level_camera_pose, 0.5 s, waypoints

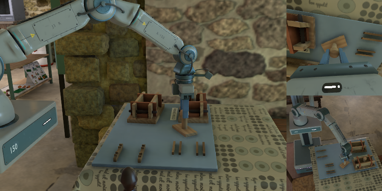R 141 432 1179, 0 100 0, 9 0 -100, 30. Camera 1249, -1 29 96, 100 3 0
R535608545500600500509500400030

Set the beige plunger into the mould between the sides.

R535598545500600500507500400000
